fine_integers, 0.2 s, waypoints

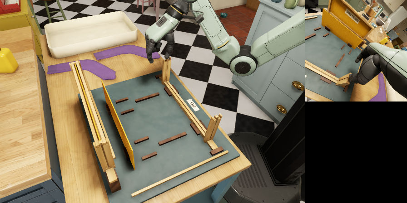R 637 -130 170, -1 -1 -100, 93 38 -1, 31, tips 20 22 148, 20 91 150, 8 52 89, -14 48 80. Base. Camera 695 577 658, -3 -68 -73, -100 4 1
63680,-13015,17049,-17504,-26063,177,3113,1958,2159,14815,1996,9145,15027,815,5221,8949,-1351,4821,7981,0,0,0

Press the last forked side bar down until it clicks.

63680,-13015,18049,-17507,-26080,39,3145,1880,2153,14920,1999,9121,15025,816,5224,8963,-1351,4820,7992,-18,0,0
